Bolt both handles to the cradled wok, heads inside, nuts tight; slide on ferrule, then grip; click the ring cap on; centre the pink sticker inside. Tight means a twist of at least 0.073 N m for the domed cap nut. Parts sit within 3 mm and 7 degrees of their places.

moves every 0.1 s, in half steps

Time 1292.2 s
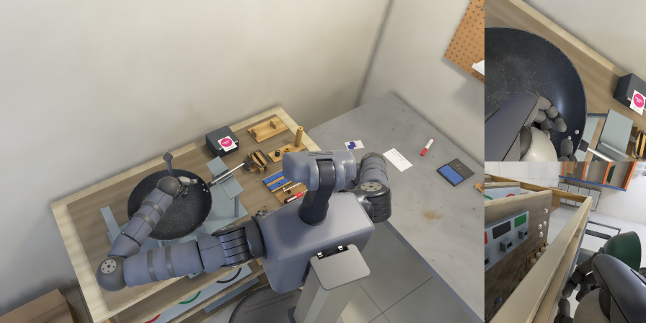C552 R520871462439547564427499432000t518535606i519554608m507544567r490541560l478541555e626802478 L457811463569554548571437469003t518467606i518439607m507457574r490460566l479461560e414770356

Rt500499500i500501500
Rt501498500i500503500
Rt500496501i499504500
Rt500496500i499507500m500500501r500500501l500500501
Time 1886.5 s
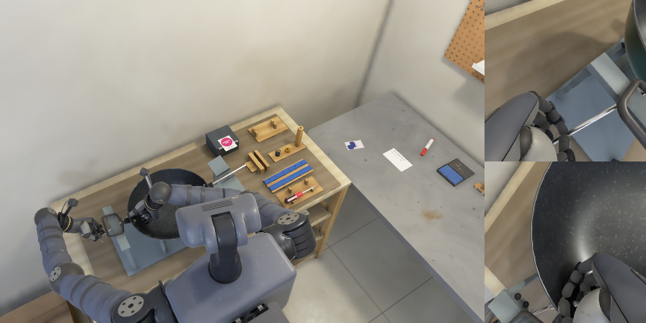C552 R400831437419550470530580553000t518535606i520553607m506544565r490540558l478541553e509803435 L371848425569559459499444417000t517460605i519446607m507455563r490457556l478459551e376786359

Rt501508496i501493497m500501498r500501498l500501499
Rl500501499
Rm500501498r500501499
Rr499502499
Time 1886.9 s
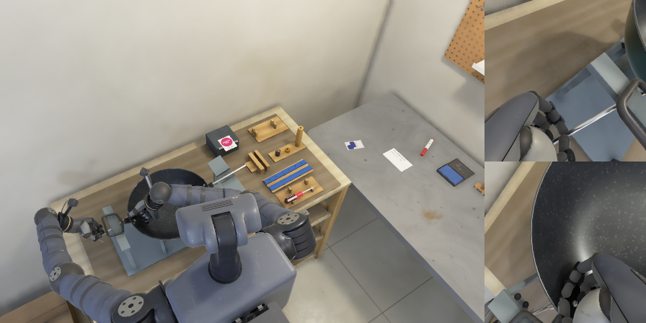C552 R400831437419550470530580553000t518535606i520553607m506545563r490542556l478542551e509803435 L371849425569559459499444417000t517460605i519446607m507455563r490457556l478459551e376786359

hold
R496502498495504498500 L500502500508498501500
R496502498482510492500 L498502499519490506500
R497502497472516490500 L497500497528484510500
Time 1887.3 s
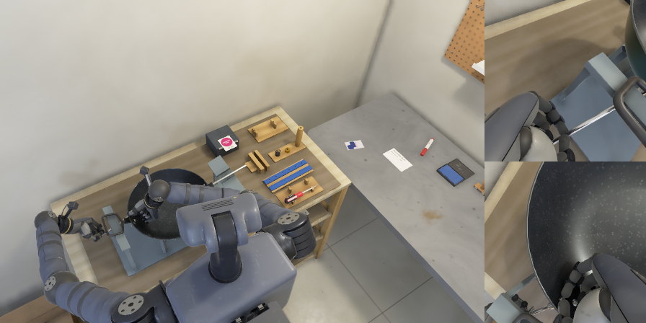C552 R400831437419550470535583544000t518535606i520553607m506545562r490543556l478542551e508803435 L371849425569565468505451413000t517460605i519446607m507455563r490457556l478459551e373788353

R497502497468518488500 L498498495530482511500e467516402
R497502497468516488500 L500500496530482511500
R496502498468516488500 L501500498530482511500
R498502499469518486500t501508496i500496499 L501500498530484511500
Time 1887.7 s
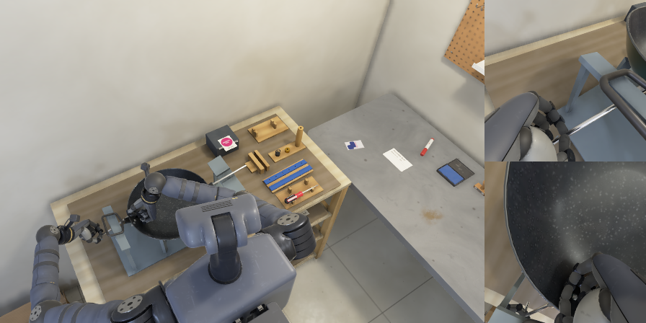C552 R400831436419550469547586519000t517536606i520548604m506545562r490543556l478542551e503802434 L371849425565575493520473406000t517460605i519446607m507455563r490457556l478459551e368791334

R498504499469518486500t501508497e480488495 L501500498530484511500
R498504499468518488500 L501500498530482511500
R498504499468518488500t502510496i501496499 L501500498530482511500
R498504499475514491500 L501502498533484510500
